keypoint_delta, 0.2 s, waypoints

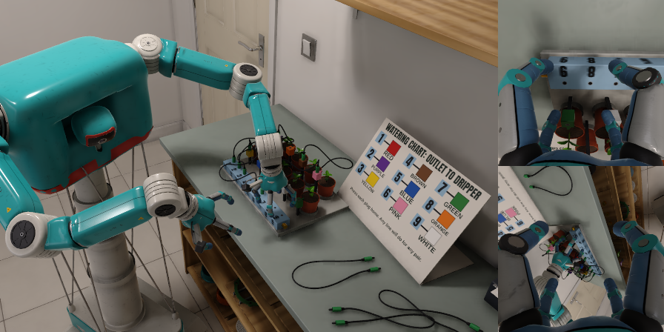R -72 755 808, 48 76 44, -76 12 63, 100, tips 0 -57 124, 57 0 123, 0 57 123, -57 0 123. L 78 920 1077, 11 99 7, -96 9 27, 87, tips 0 51 123, 50 0 123, 0 -50 123, -51 0 123. Base. Camera 1003, 0 59 81, 100 0 0

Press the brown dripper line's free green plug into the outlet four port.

R500500500503499498496500503t500500500i500500500m500500500r500500500 L500507500496500502505499499t500500500i500500500m500500500r500500500 B500500500
